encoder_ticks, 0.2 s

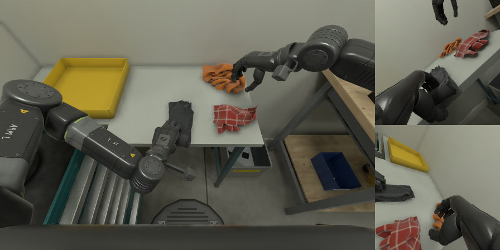R joints 92 62 -89 113 82 -45 12, 486 -182 162, 13 11 -99, 73 66 17, 39, tips 15 20 124, 21 74 125, 4 73 125, -12 74 122, -27 76 109. L joints 78 26 -126 133 -8 -94 115, 360 45 5, 43 -9 -90, -88 19 -44, 60, tips 15 -9 125, 21 -84 125, 4 -85 126, -12 -83 121, -27 -82 111. Torso joints 328. Base. Head 0 55. Camera 72 -1 527, 56 0 -83, 0 -100 0
3090,2757,1035,3331,2977,1536,2188,39,15,20,124,21,74,125,4,73,125,-12,74,122,-27,76,109,2939,2344,610,3565,1952,975,3356,60,15,-9,125,21,-84,125,4,-85,126,-12,-83,121,-27,-82,111,328,0,0,2048,2049,2674

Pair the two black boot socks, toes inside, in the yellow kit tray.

3090,2757,1035,3331,2977,1536,2188,39,15,19,124,21,73,126,4,73,125,-13,73,121,-27,76,109,2937,2342,612,3570,1954,969,3354,52,15,-13,125,21,-79,125,4,-80,126,-12,-78,121,-27,-86,109,328,0,0,2048,2049,2673
